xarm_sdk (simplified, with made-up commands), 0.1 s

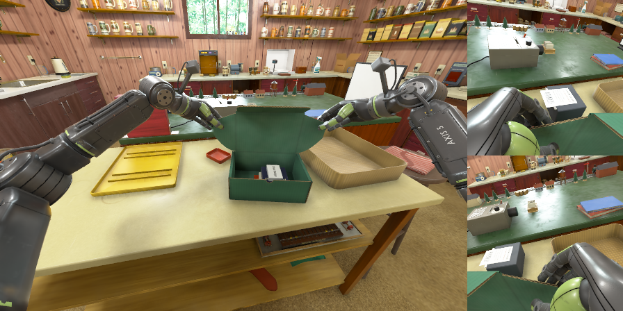R 678 -177 209, 5 73 -69, 100 -8 0, 23, tips 15 28 124, 21 66 125, 4 65 125, -12 66 122, -27 67 109. L 647 152 201, 19 -69 -70, -96 -27 1, 20, tips 15 -29 125, 21 -65 125, 4 -64 126, -12 -66 121, -28 -67 109. Base. Head 10 32. Camera 112 15 415, 84 14 -53, 17 -99 0
right.set_servo_cartesian([677.5, -176.6, 208.8, -179.9, -46.7, 85.5])
right.set_gripper_position(200)
right.move_thumb(15.1, 27.7, 124.1)
right.move_index(20.6, 65.8, 125.2)
right.move_middle(3.8, 65.0, 124.8)
right.move_ring(-12.2, 65.7, 121.5)
right.move_little(-27.0, 67.3, 108.7)
left.set_servo_cartesian([647.4, 152.2, 200.6, 179.4, -45.7, -74.0])
left.set_gripper_position(179)
left.move_thumb(15.2, -29.0, 124.6)
left.move_index(21.3, -64.5, 125.4)
left.move_middle(4.1, -63.9, 125.6)
left.move_ring(-12.1, -65.9, 121.1)
left.move_little(-27.6, -67.2, 108.9)
base.move(0.0, 0.0, 0.0)
head.move(9.6, 31.6)

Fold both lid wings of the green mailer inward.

right.set_servo_cartesian([677.5, -176.7, 208.9, -179.9, -46.7, 85.5])
right.set_gripper_position(142)
right.move_thumb(15.1, 30.8, 124.2)
right.move_index(20.6, 61.8, 125.2)
right.move_middle(3.8, 61.0, 124.8)
right.move_ring(-12.2, 60.7, 121.5)
right.move_little(-27.0, 63.2, 108.8)
left.set_servo_cartesian([647.3, 152.4, 200.7, 179.5, -45.7, -74.0])
left.set_gripper_position(100)
left.move_thumb(15.2, -32.7, 124.6)
left.move_index(21.3, -59.5, 125.4)
left.move_middle(4.1, -57.9, 125.6)
left.move_ring(-12.1, -61.9, 121.1)
left.move_little(-27.6, -62.2, 108.9)
